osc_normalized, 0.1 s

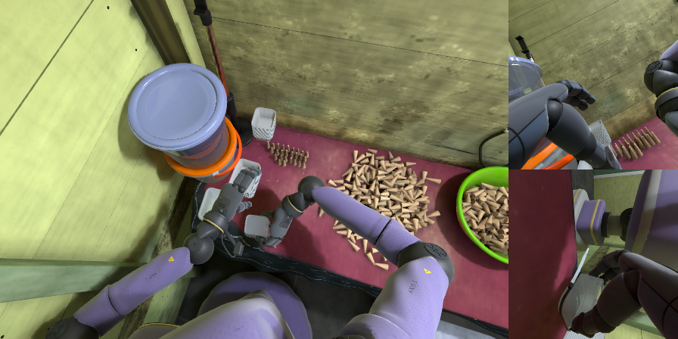R 335 -273 55, 44 60 -67, -81 59 0, 56, tips 16 3 106, 26 75 107, 7 75 107. L 422 -289 182, 25 -66 -70, -53 51 -67, 83, tips 17 11 104, 26 -92 107, 7 -92 107. Camera 222 -247 856, 34 -10 -94, -47 -88 -7

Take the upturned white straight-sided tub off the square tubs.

[-0.006, 0.006, -0.036, -0.011, 0.008, 0.011, 0.00, 0.000, 0.000, 0.000, 0.000, 0.000, 0.000, 0.000, 0.000, 0.000, 0.000, 0.000, 0.000, 0.000, 0.000, 0.000, -1.00, 0.000, 0.000, 0.000, 0.000, 0.000, 0.000, 0.000, 0.000, 0.000]
